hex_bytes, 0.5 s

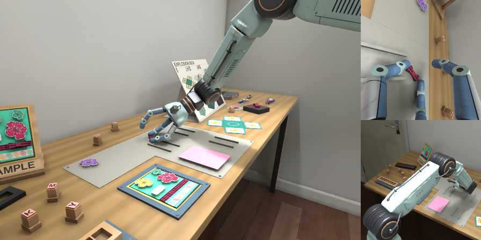R -101 281 720, -80 57 -20, -49 -41 77, 53, tips 0 -34 146, 30 17 147, -30 17 146. Base. Camera 308, 1 31 95, 100 -2 0

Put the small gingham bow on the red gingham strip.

8067FD7FB80180C809B3880085D7FA7C17D17FE83A7D67F8800800800
